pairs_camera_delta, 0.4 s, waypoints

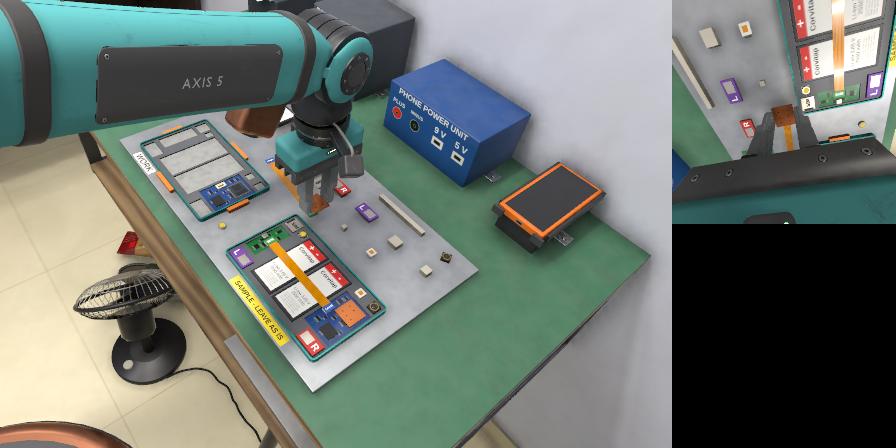R -28 -37 708, -8 66 75, -78 43 -46, 28. Camera 561, 8 -65 -75

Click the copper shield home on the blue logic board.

position x=-94 y=-30 z=+19 rotation rx=+0.2 ry=-0.3 rz=+0.2 grip=-3
